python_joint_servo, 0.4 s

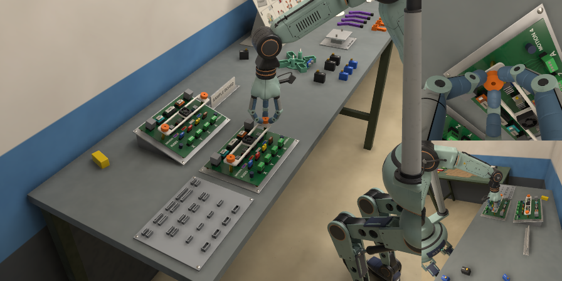R joints -54 17 96 -10 61 -73, 287 388 70, 0 0 -100, -67 75 0, 18, tips 0 -15 146, 17 7 146, -13 11 145. Torso joints 154. Base. Camera -500 1229 820, 64 -50 -59, -65 -76 -6
arm.servo_j([-0.941, 0.301, 1.670, -0.179, 1.061, -1.281])
arm.gripper.move(0.018)
arm.move_thumb(0.000, -0.015, 0.146)
arm.move_index(0.017, 0.007, 0.146)
arm.move_middle(-0.013, 0.011, 0.145)
torso.move(0.154)
base.move(0.000, 0.000, 0.000)

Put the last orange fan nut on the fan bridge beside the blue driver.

arm.servo_j([-0.941, 0.305, 1.665, -0.176, 1.060, -0.320])
arm.gripper.move(0.002)
arm.move_thumb(0.000, 0.007, 0.132)
arm.move_index(-0.017, -0.006, 0.122)
arm.move_middle(0.013, -0.009, 0.124)
